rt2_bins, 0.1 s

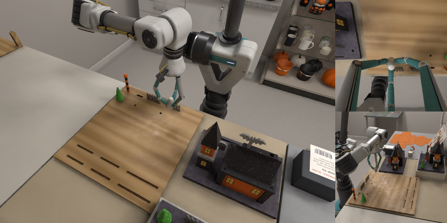R 376 -110 126, 0 0 -100, -50 -87 0, 20, tips 0 -16 199, 14 9 199, -14 8 199. Base. Camera 857 118 651, -61 -30 -74, -46 89 1

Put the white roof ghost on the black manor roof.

0 133 143 138 128 128 128 248 128 128 128 128 128 128 128 128 128 128 128 128
